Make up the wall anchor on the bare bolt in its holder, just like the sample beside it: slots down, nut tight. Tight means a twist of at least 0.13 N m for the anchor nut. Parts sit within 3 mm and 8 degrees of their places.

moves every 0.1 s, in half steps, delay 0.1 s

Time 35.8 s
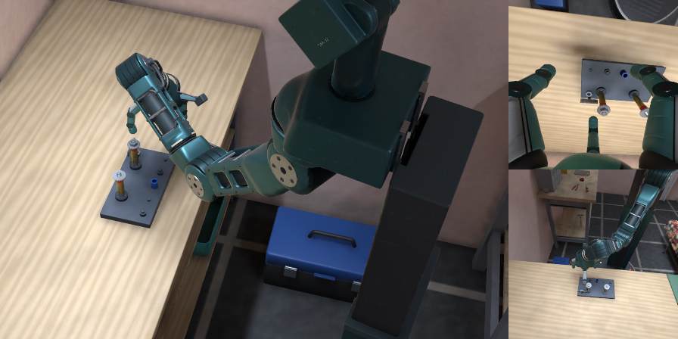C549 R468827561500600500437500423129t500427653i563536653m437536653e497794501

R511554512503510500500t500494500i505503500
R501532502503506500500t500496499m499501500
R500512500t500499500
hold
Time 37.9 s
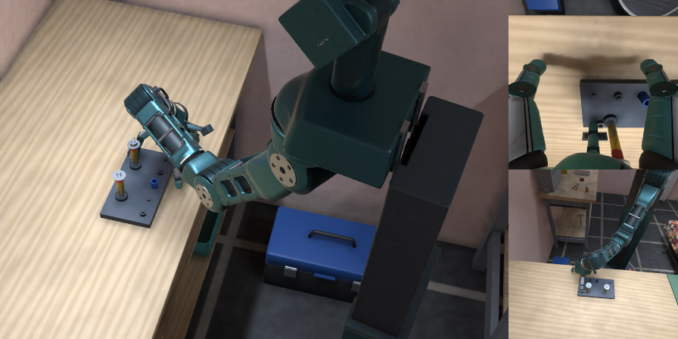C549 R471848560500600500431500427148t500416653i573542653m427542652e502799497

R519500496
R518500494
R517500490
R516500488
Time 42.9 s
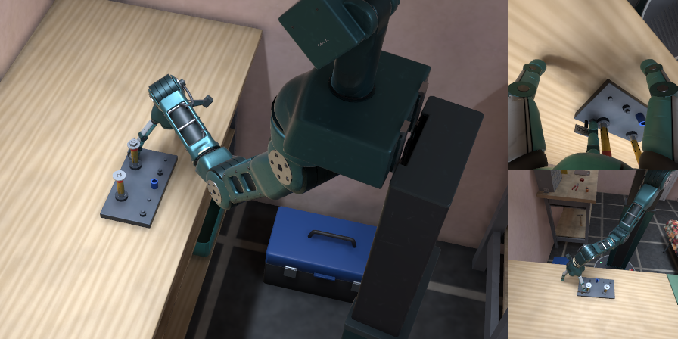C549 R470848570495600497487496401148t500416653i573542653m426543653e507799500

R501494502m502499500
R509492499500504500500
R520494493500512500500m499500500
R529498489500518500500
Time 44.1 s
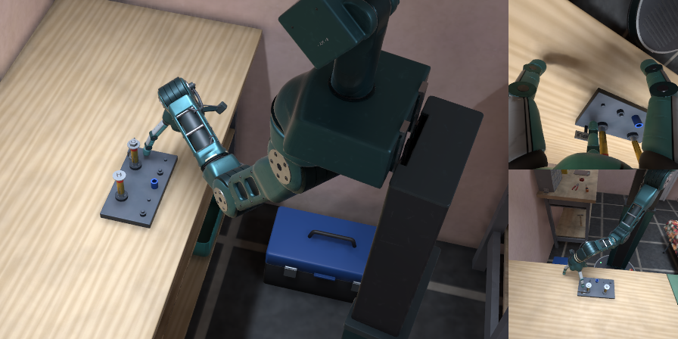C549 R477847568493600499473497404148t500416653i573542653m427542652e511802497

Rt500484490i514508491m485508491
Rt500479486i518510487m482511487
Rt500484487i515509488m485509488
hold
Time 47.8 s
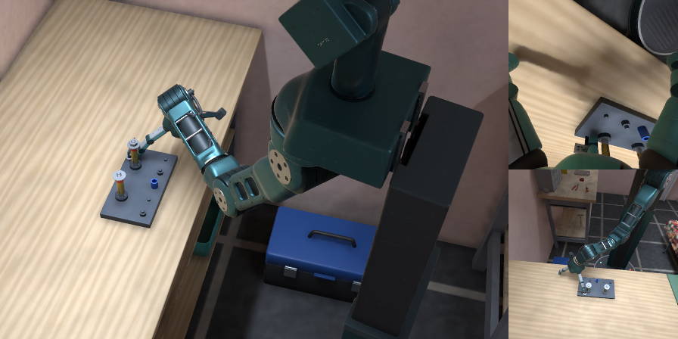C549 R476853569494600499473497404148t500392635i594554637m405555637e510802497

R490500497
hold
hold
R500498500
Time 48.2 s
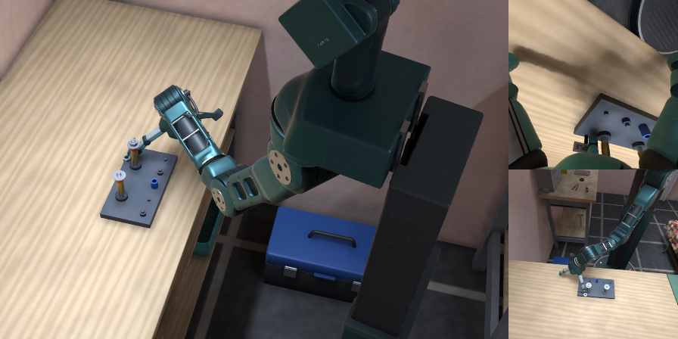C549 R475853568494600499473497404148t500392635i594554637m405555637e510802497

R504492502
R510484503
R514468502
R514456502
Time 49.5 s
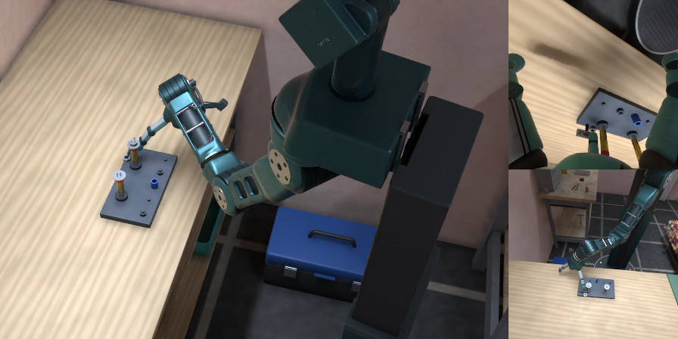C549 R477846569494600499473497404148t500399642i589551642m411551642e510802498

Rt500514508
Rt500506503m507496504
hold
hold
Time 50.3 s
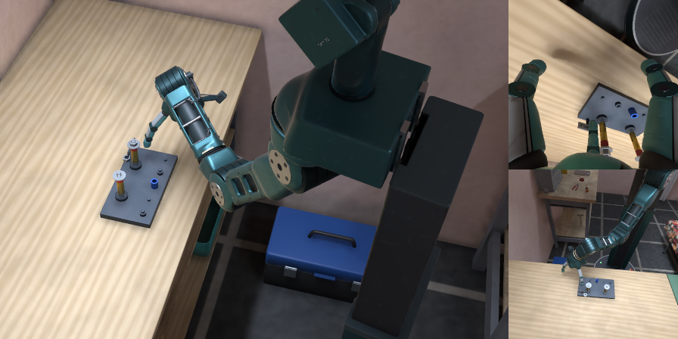C549 R477838569498600498473498404148t500416652i574542652m427542652e509800499

R475414483497496490500
R451434466497492490500
R429468450497486490500
R418498441497482490500
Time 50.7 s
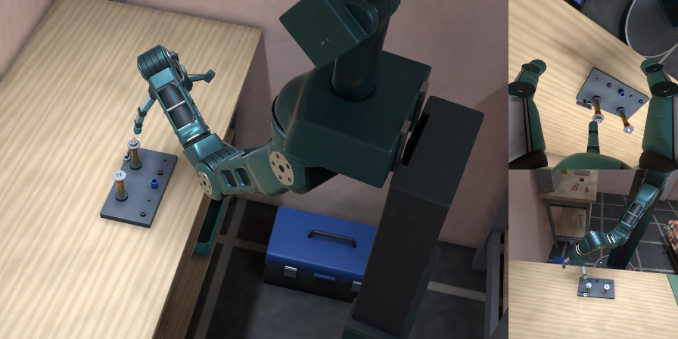C549 R471823564505600498476499403148t500416652i574542652m427542652e502795503

R411514439496478491500
R411518439496478491500
R413526442496478491500
R420538447494480492500
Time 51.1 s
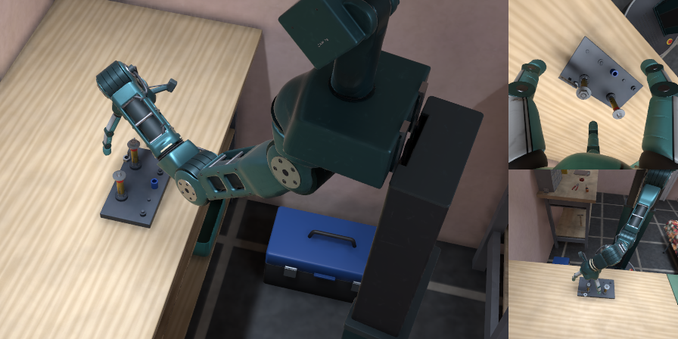C549 R453825552513599497491498400148t500416652i574542652m427542652e492793497

R444554464495482494500
R470562479497484492500
R493564493
R503556498
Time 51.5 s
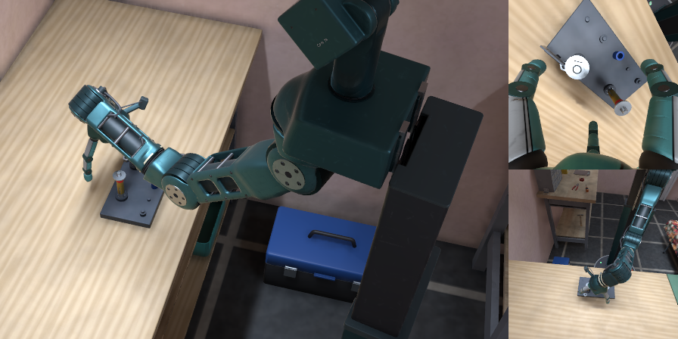C549 R443836545520598496504495400148t500416652i573542652m427542652e486791493

R509546499
R508536497
R504522499
hold
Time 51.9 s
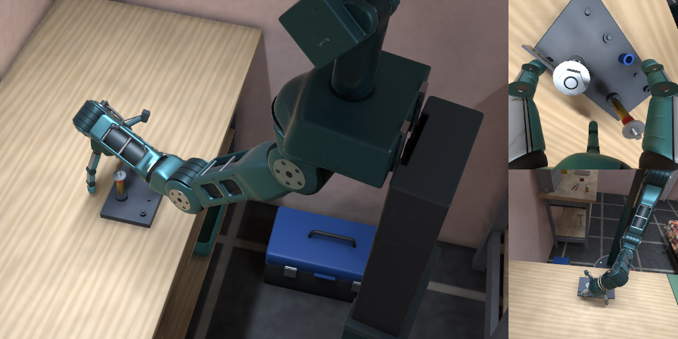C549 R445845545519598496504495400148t500416652i573542652m427542652e488793492

hold
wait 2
R502504499
R500510497
R501508494
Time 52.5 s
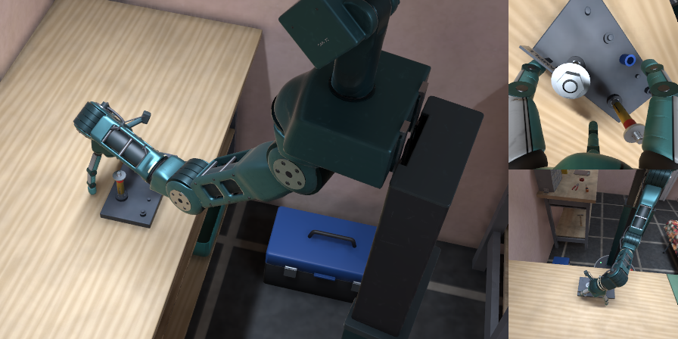C549 R445846545519598496504495400148t500416652i573542652m427542652e488793492

R499504491
R499500488
R499500486
R498500484
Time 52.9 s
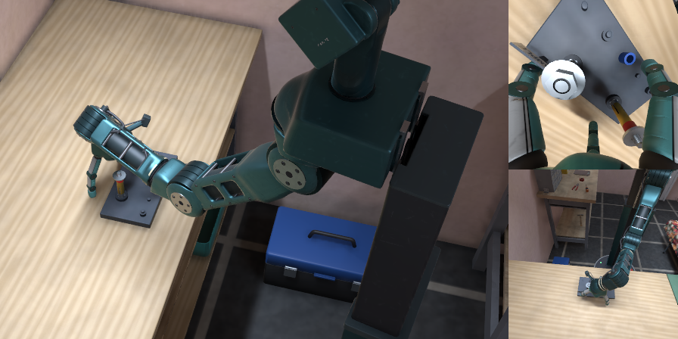C549 R445847544519598496504495400148t500416652i573542652m427542652e488794491

R496500481
R496500481
R498500480
R500500480
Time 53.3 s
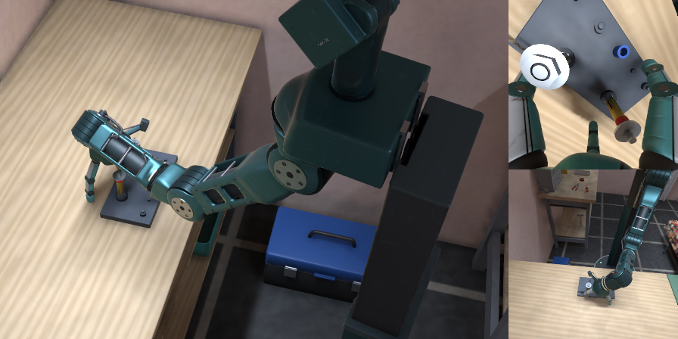C549 R444847540519598496504495400148t500416652i573542652m427542652e489795489

R502500482
R504500482
R503500483
R503500483
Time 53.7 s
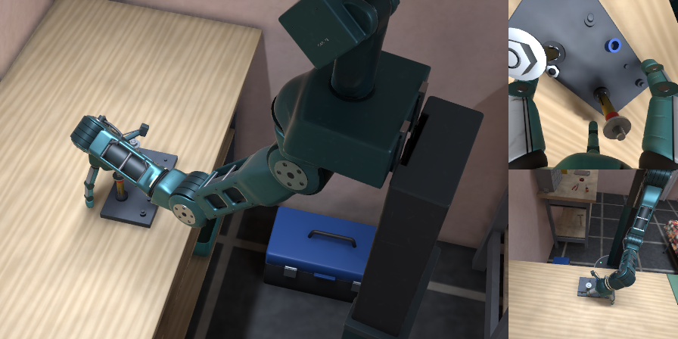C549 R444847536519598496504495400148t500416652i573542652m427542652e490797486

R503500483
hold
R499500496
hold
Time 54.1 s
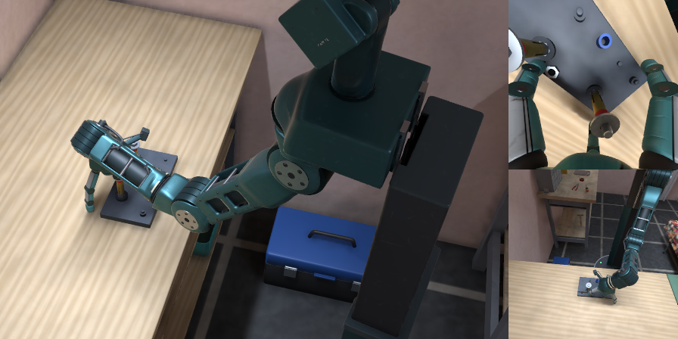C549 R445847533519598496504495400148t500416652i573542652m427542652e491799484

hold
hold
R500500493498498501500
R499500486
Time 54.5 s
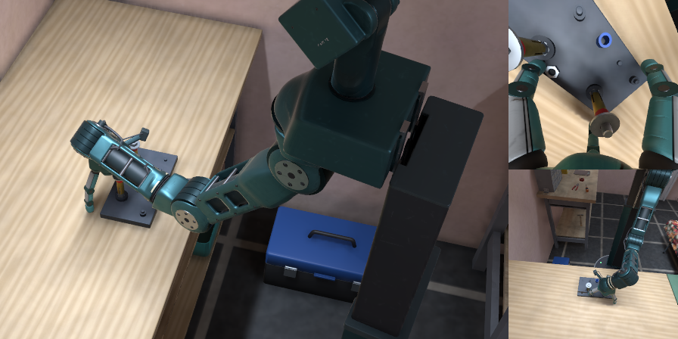C549 R445847533519598496504495400148t500416652i573542652m427542652e491798484

R499500478
R499500478
R501500484
R500498493
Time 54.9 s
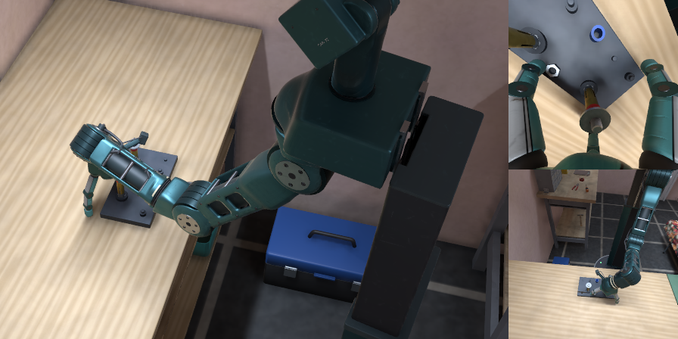C549 R444847529518598495504495400148t500416652i573542652m427542652e491800483

R504486499501496509500
R508470504503492518500
R511454509505490524500
R511446512504488526500
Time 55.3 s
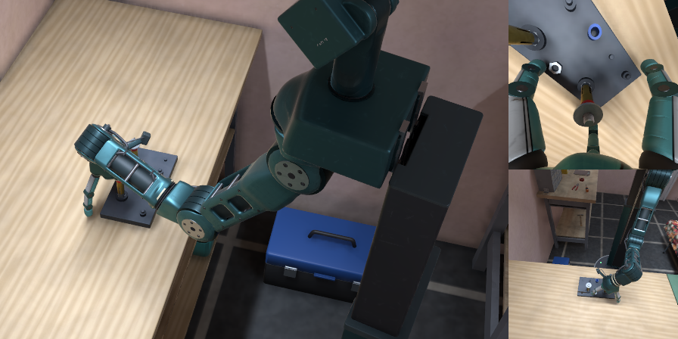C549 R445844529513599497507496400148t500416652i574542652m427542652e495802481

R507462510504492519500
hold
R498498501
hold
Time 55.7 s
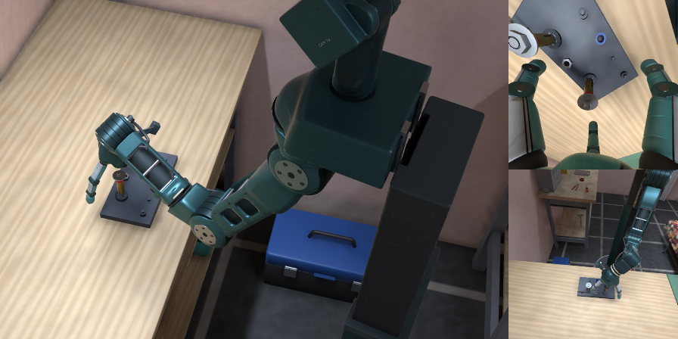C549 R446837531500600500513500401148t500416652i574542652m427542652e500805481

R500500500
R500502500e502494499
Re503490498
Re506486498
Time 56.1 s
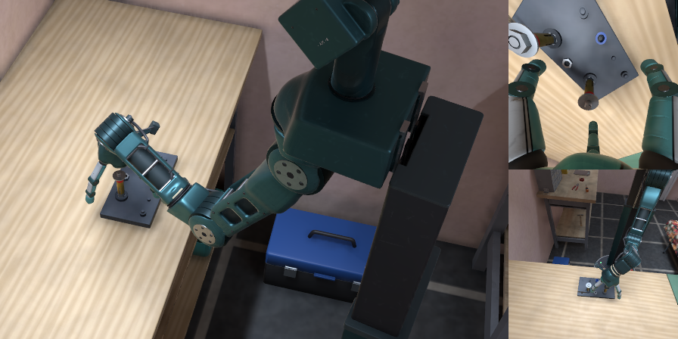C549 R446837531500600500513500401148t500416652i573542652m427542652e500804481

Re508482497
Re509476496
R500502500e511470495
Re511466495
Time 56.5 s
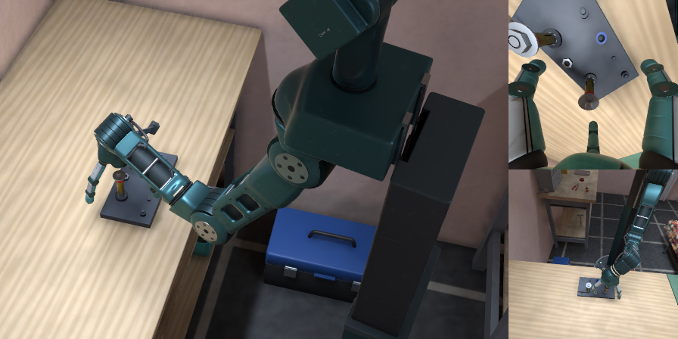C549 R446837531500600500513500401148t500416652i573542652m427542652e501801480

Re511464495
Re509462496
Re509462496
Re508460497
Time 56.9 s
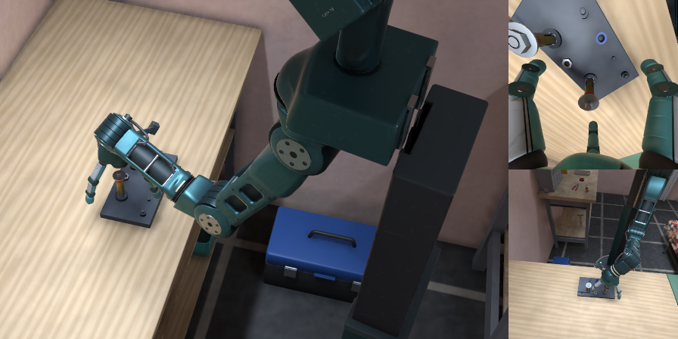C549 R446837531500600500513500401148t500416652i573542652m427542652e502793479

Re508460497
R500498500e506462498
Re503466498
Re503472498
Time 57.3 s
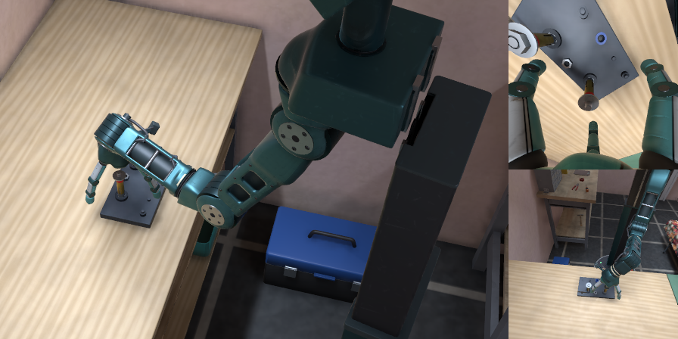C549 R446837531500600500513500401148t500416652i574542652m427542652e503785478

Re502476499
hold
R500498500e502490499
hold
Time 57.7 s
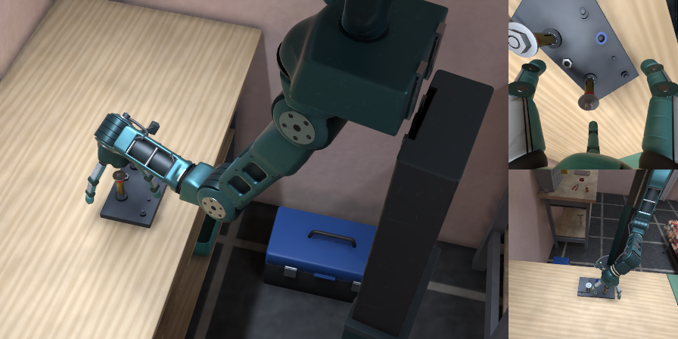C549 R446837531500600500513500401148t500416652i573542652m427542652e504780478

hold
hold
hold
R500498503500498500500t500505500i496497500m504498500
R499498506t500511500i491495500m509495500
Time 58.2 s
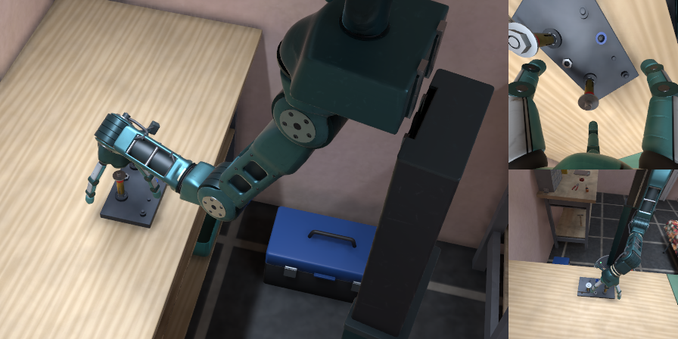C549 R446837531500600500513500401148t500416652i573542652m427542652e504780478

R500496510498498501500t500512500i490494500m510494500
R500496510498498501500t500509500i490494500m510494500
R498494511500498500500t500506500i490494500m510494500
R498496511500496500500t500505500i490494500m510494500
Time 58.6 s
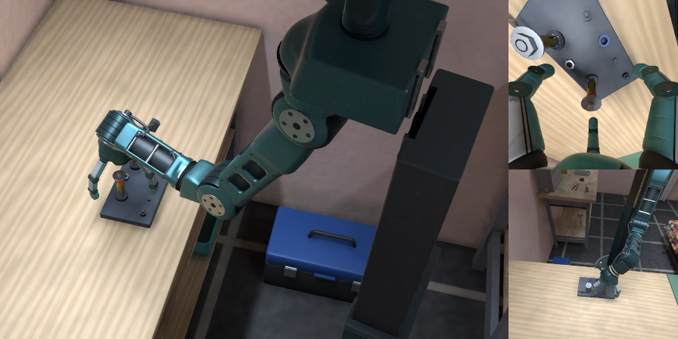C549 R446836532500600499514499401126t500429652i562536653m438536653e504779479

R498494514500496500500t500505500i490494500m510494500
R499496516500496500500t500506500i490494500m510494500
R499494516t500508500i490494500m510494500
R499496516500496500500t500509500i490494500m510494500
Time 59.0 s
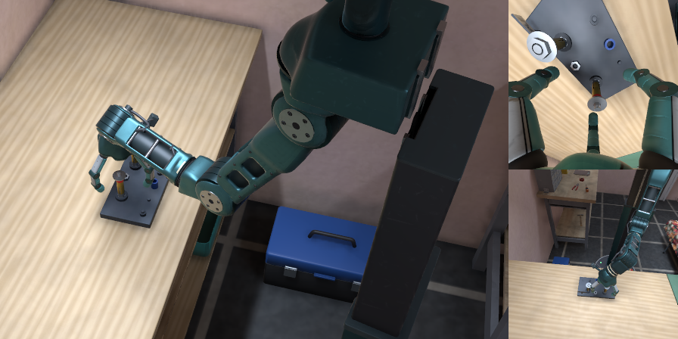C549 R445835535500600500517500401102t500436652i549529653m451528653e503778480

R498494518500496500500t500509500i490494496m510494496
R498494518500496500500t500509500i490494491m510494491
R498494518500496500500t500508500i490494487m510494487
R497494517500496500500t500510497i489494488m510494488
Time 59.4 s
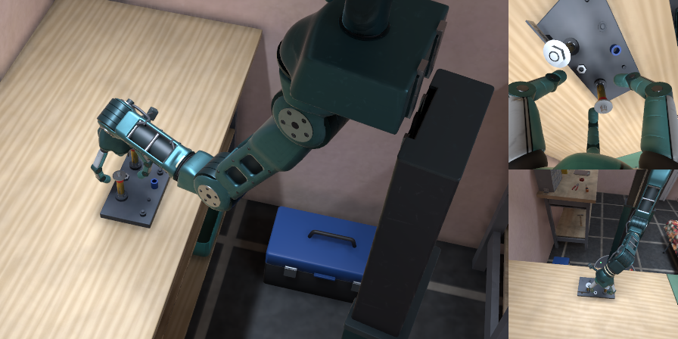C549 R445834539500600499520499402074t500447652i536521648m464521648e502777483

R499494516500496500500t500512492i490494493m510494493
R499494516501496502500t500511489i491495497m509495497
R498496514t500512488
R499496513500498500500t500511491i496498499m504498499
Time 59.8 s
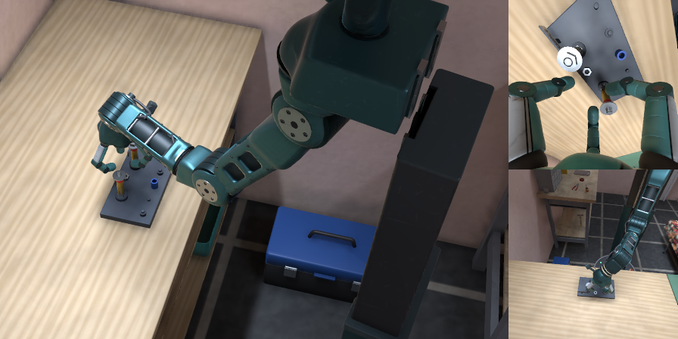C549 R445833542500600499523500403045t500462645i523513637m477514637e501776484

R498496511500496500500t500508496
R500496510t500506499
R499498508500498500500t500505500
R499498508500498500500t500494502i498499499m502499499
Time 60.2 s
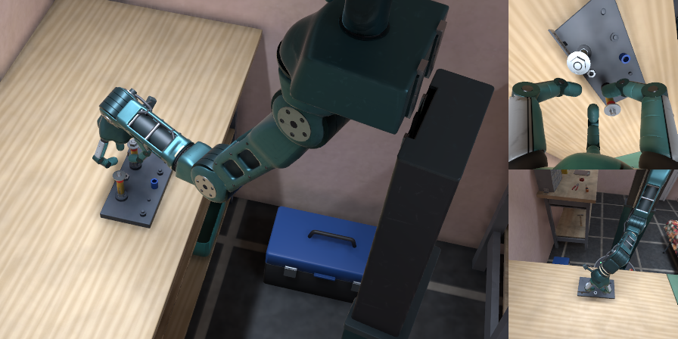C549 R445832544500600500525500403032t500473637i520511636m480511636e501776486

R499498506t500502500i499500500m501500500
hold
hold
hold
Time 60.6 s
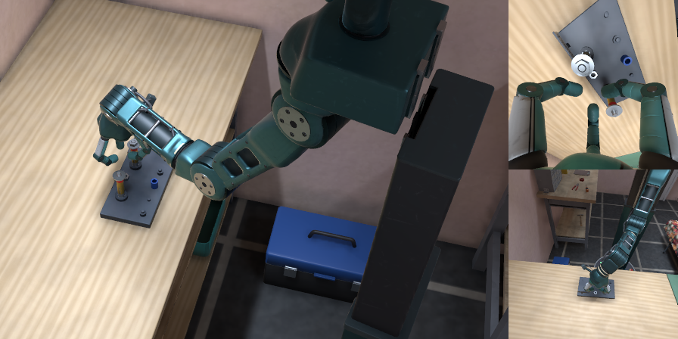C549 R444832545500600500525500403029t500475637i519511636m481511636e500775487

R500526500502500499500
R501552502t500501500
R503574500
R501578502
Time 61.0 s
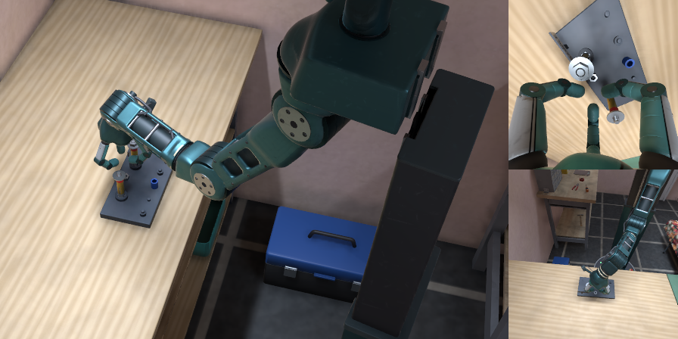C549 R445835545500600500525500403028t500477637i519511636m481511636e500775487

R502570499
R500550500
R500528500
R500512500
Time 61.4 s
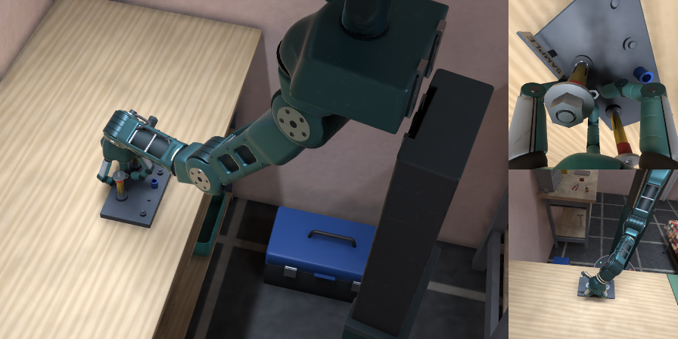C549 R445851546500600500525500403027t500478637i519511636m481511636e498773489

hold
hold
Rt500503500i498499500m502499500
R500502500t500505500i496498500m504498500
Ri496498500m504498500
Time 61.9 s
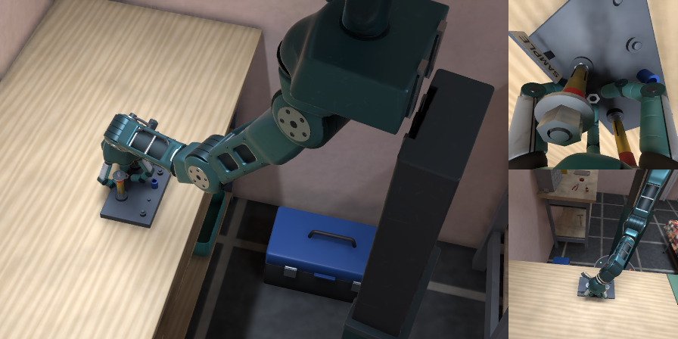C549 R445852546500600500525500403026t500479637i519511636m481511636e497773489

Rt500504500i496498500m504498500
R502502499t500504500i496498500m504498500
Ri496498500m504498500
Rt500500499i499499499m501499499
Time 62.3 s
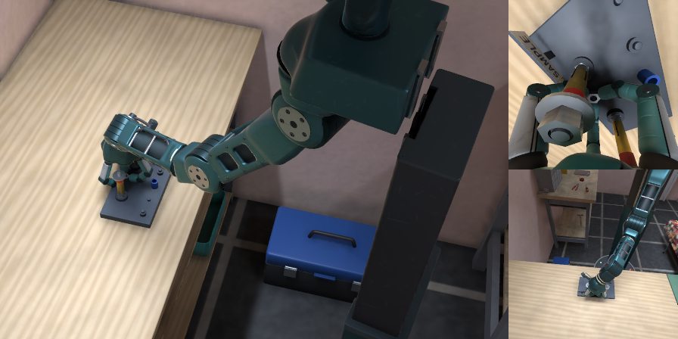C549 R445852546500600500525500403016t500484636i514508636m486508636e497773489

Rt500501498i497498497m503498497
Rm504498497
Rt500503499i496498498
hold
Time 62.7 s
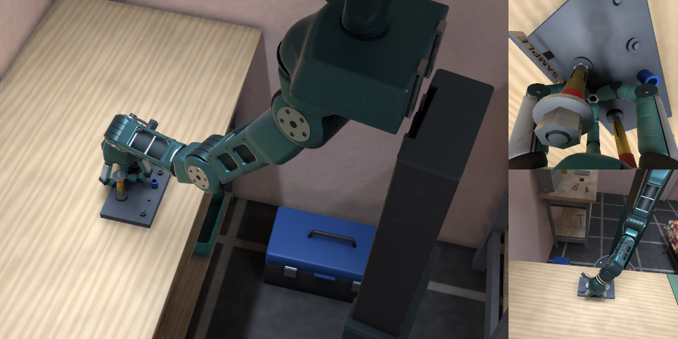C549 R445853546500600500525500403014t500485635i513507635m487508635e497773489

hold
R500488500
R499474498
R491454494
